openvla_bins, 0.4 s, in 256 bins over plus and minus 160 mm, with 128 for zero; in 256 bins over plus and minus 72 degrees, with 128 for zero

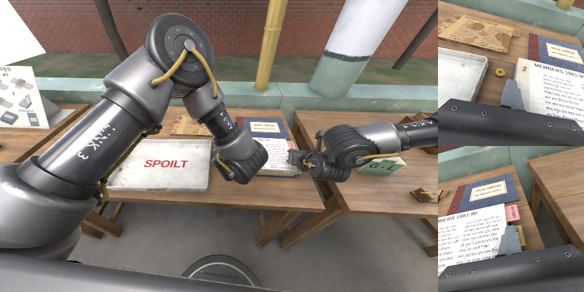R 307 27 600, 6 -15 99, 100 3 -6, 0. L 31 15 610, 2 -16 99, 100 4 -1, 0. Base. Head 6 46. Camera 501, 0 -70 -72

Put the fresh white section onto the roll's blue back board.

134 130 129 128 128 128 0 122 129 129 128 128 128 1 128 128 128 128 128
